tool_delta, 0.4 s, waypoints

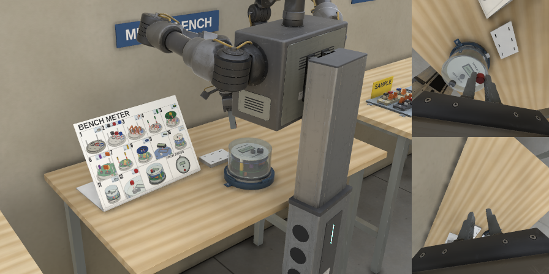R 220 576 1929, 0 100 -1, 99 0 -14, 26. L 107 697 1559, 17 98 0, 4 -1 100, 19. Base. Camera 893, 0 43 90, 100 -1 0

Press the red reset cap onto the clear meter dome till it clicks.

R502500500500500500500 L500501500500500501481 B464500500
